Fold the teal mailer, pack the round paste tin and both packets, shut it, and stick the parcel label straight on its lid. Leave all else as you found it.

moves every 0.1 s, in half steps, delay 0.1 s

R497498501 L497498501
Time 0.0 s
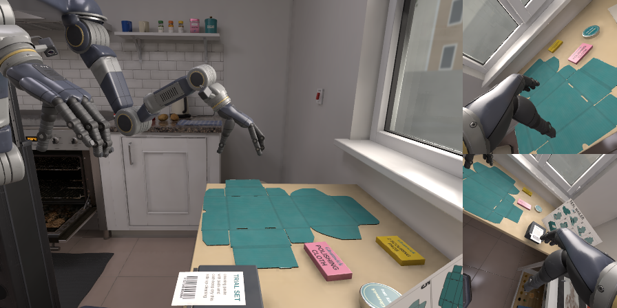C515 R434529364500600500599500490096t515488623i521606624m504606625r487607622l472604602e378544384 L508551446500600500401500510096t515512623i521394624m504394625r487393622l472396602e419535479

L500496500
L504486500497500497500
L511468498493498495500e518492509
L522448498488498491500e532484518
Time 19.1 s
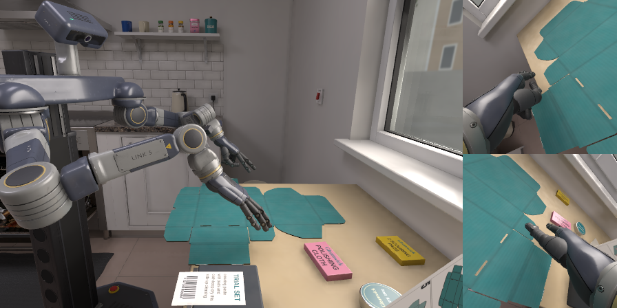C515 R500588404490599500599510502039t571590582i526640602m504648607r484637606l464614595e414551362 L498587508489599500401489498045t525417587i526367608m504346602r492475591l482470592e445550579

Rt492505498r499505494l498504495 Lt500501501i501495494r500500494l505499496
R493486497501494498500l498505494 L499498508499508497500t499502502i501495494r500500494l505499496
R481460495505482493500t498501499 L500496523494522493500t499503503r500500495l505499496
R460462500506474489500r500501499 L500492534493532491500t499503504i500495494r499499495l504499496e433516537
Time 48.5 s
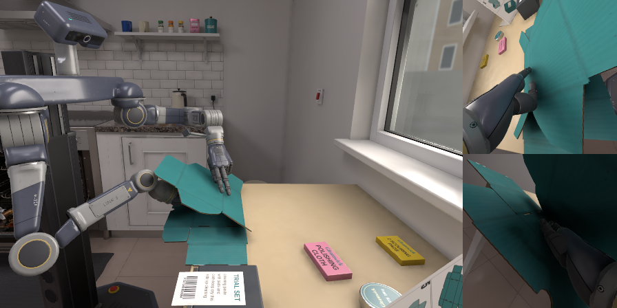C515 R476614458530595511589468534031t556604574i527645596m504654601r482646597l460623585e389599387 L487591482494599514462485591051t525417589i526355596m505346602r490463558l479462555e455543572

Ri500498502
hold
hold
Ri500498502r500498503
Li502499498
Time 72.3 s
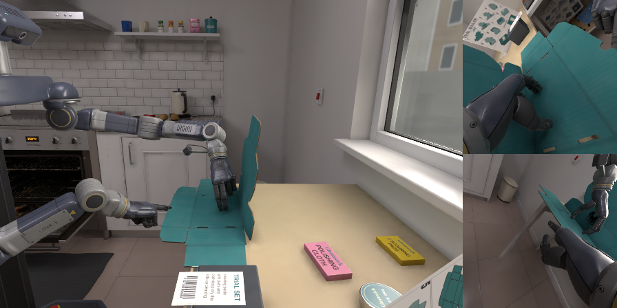C515 R436615443514598515567480572050t528583587i527645595m505652603r491538558l480533559e359605372 L494598460516599502489500599070t515496625i523412625m506411625r490460566l479461560e420549523

R532414499491500507500m498505494l500503497e633440464 L497516501i501498501
R547426500493502508500m497508490l500503497e627432479 Li501497501
R554440503493502508500m496509488e607434493
R559458503493500508500m496509488e582440503
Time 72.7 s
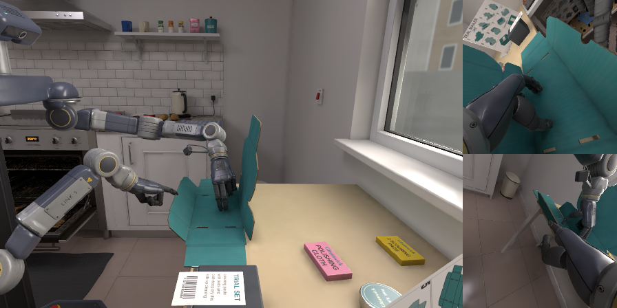C515 R441598442507600507568490573050t528583587i527645595m505651605r491538558l479537555e386593365 L494598460516599501489500599069t515496625i523412625m506411625r490460566l479461560e420549523

R559474503493500506500m495510486 Li502497500
R556490500493502506500m493509488
R549500499494504504500m493506491 Li503499500
R541508498494502504500m493501499
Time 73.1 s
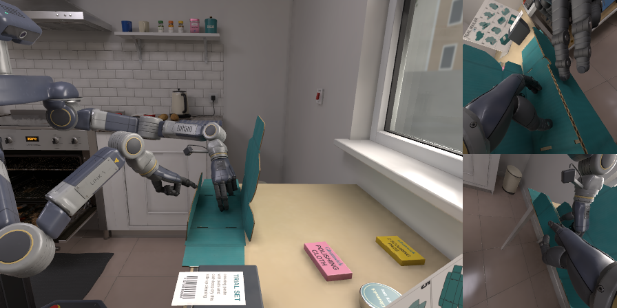C515 R453592443500600501567499574053t528583588i527645595m504658596r491538558l479538554e401581366 L494598460516599501489500599071t515496625i522409625m506411625r490460566l479461560e420549523

R533514497494502504500m495494508
R524514498m497491512 Li504500501
R516512497497502503500m499488515 Li504501501
R508510496m501487514
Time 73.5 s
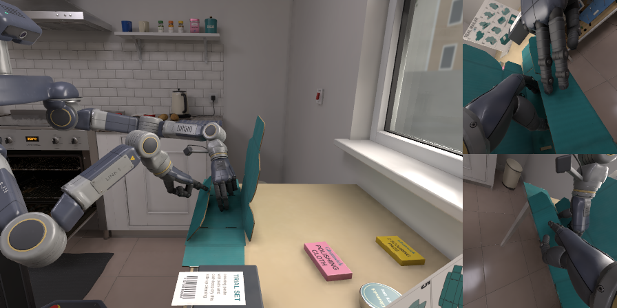C515 R461594443498600498567503574052t528583587i527645595m502656599r491538558l479538554e405578369 L495598460516599501489501599071t515496625i523409626m506411625r490460566l479461560e420549523

R501508496497502503500m503493508
Rm503500500 L494516500506502502500
Rm502504494 Li504501500
Rm500505493 Li504501500
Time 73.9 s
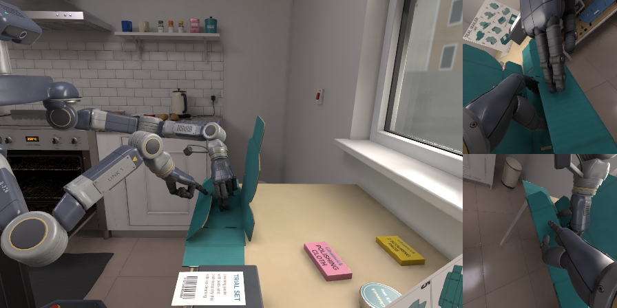C515 R461594443498600497568504574050t528583588i527645595m506651605r491538558l479538554e405578369 L495598460517599501489501599071t515496625i523410626m506411625r490460566l479461560e420549523

Rm496505493
Rm493504494 Li503501500
Rm490501498
R491496501501504498500m489498502
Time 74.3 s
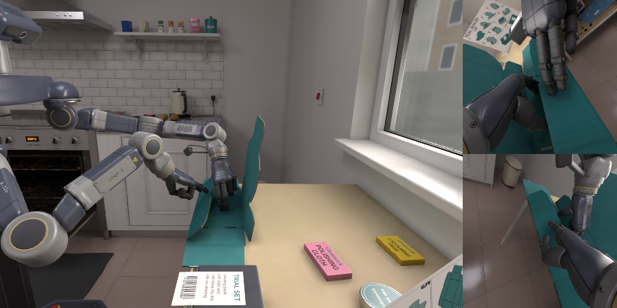C515 R461595443497600497568505574053t528583587i527645595m506657597r491538558l479538554e405578369 L495598460516599501488501599071t515496625i524410625m506411625r490460566l479461560e420549523

R482488504503508497500m489494507 Li503502500
R469486503506508496500m494494508
R460490500507504494500m500494508
R458498499507502494500m508493508
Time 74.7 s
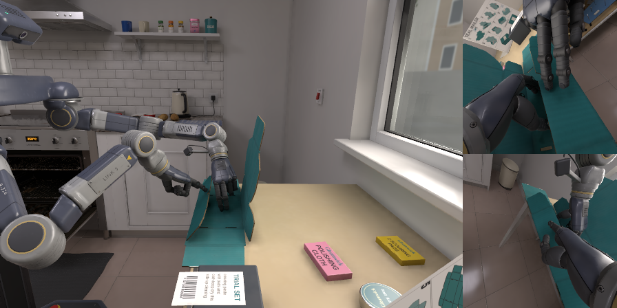C515 R457592444501600500570499571051t528583587i527645595m497653602r491538558l479538554e402581368 L495598460516599501489501599071t515496625i524410625m506411625r490460566l479461560e420549523

R460504500506500496500m513497503e473522488
R464508499505500498500m514505493 Li503502501
R468510499503500497500m511504493
R472512500503500497500m502506492 Li503503501
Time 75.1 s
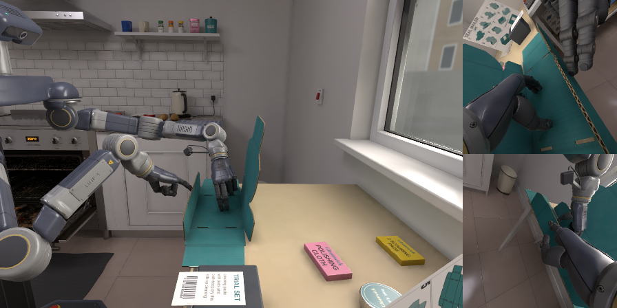C515 R449593444504600504570494571049t528583587i527645595m510650606r491538558l479538554e397585366 L495598460516599501488501599071t515496625i524410625m506411625r490460566l479461560e420549523

R475514499503500497500m493502498
R474502471m491501500
R471482434m493499502
R469470412
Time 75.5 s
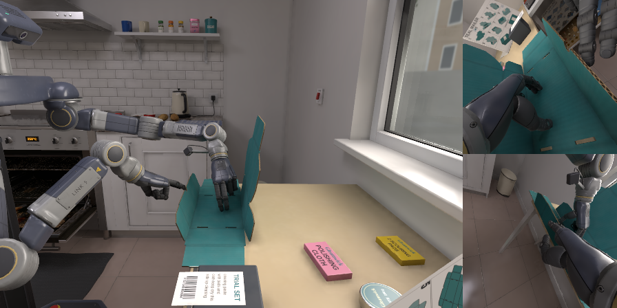C515 R444595441507600506570491570052t528583587i527645595m508654600r491538558l479538554e389590365 L495598460516599501489501599070t515496625i524410625m506411625r490460566l479461560e420549523

R467470406500502500500e449502460
R472472404499502502500e452496458
R481472403 L492516504
R500474404
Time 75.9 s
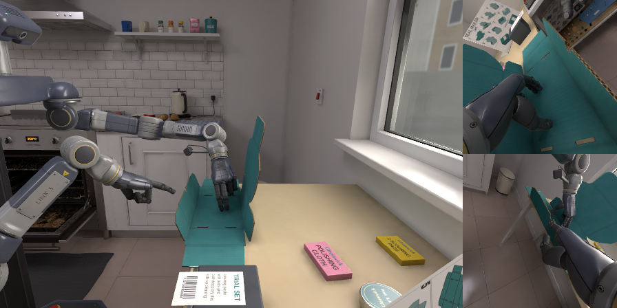C515 R437589422507600507571490570051t528583588i527645595m505654601r491538558l479538554e378591356 L495598460516599501488501599070t515496625i524411625m506411625r490460566l479461560e420549523

R519478404499502502500
R537482407
R549486414
R560490420497500501500
